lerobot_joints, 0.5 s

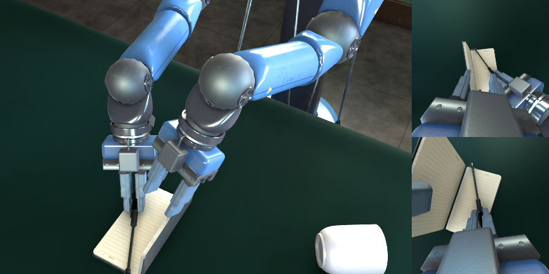R joints -14 33 67 9 -70 -17, 709 -20 786, 45 26 -86, 51 -86 0, 13. L joints -11 37 77 9 -86 -2, 719 58 880, 44 -24 -87, -28 -95 12, 44. Torso joints 576. Camera 1033 324 1491, -56 -34 -75, -51 86 0
{"right_j1.pos": -14.5, "right_j2.pos": 33.4, "right_j3.pos": 66.5, "right_j4.pos": 8.6, "right_j5.pos": -70.1, "right_j6.pos": -16.9, "right_grip.pos": 14, "left_j1.pos": -11.0, "left_j2.pos": 37.2, "left_j3.pos": 77.1, "left_j4.pos": 8.6, "left_j5.pos": -85.6, "left_j6.pos": -1.9, "left_grip.pos": 47, "t1.pos": 576.4}

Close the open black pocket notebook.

{"right_j1.pos": -9.7, "right_j2.pos": 32.6, "right_j3.pos": 72.5, "right_j4.pos": 10.7, "right_j5.pos": -77.0, "right_j6.pos": -20.6, "right_grip.pos": 7, "left_j1.pos": -18.3, "left_j2.pos": 37.3, "left_j3.pos": 75.3, "left_j4.pos": -7.8, "left_j5.pos": -83.4, "left_j6.pos": -5.0, "left_grip.pos": 46, "t1.pos": 575.9}
